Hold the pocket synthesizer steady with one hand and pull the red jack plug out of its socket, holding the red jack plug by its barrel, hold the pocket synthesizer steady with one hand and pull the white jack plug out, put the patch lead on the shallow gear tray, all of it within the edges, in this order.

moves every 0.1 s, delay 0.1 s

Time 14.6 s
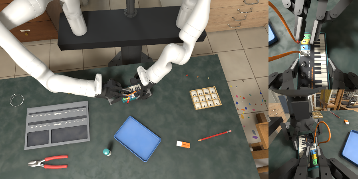C568 R493721334588547506507500400017e366642365 L503732340452586484468500595069e576604393

R514510496
R511510499
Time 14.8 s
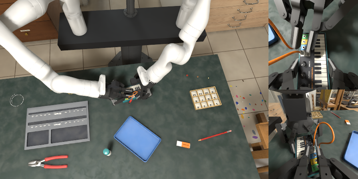C568 R497723333588547506507500400017e368644362 L503732340452586484468500595069e576604393

R505507500
hold
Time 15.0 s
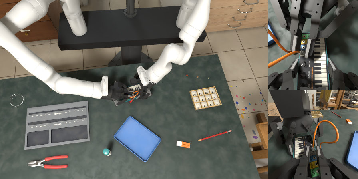C568 R498725333588547506507500400017e369646361 L503732340452586484468500595069e576604393

hold
R500500500500500500483
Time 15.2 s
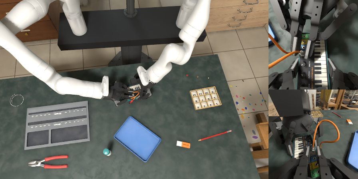C568 R498725333588547506507500400017e369646361 L503732340452586484468500595069e576604393

hold
hold
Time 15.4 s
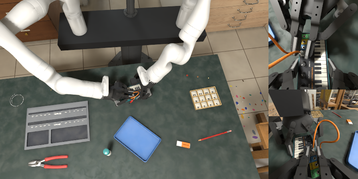C568 R498725333588547506507500400016e369646361 L503732340452586484468500595069e576604393

hold
hold
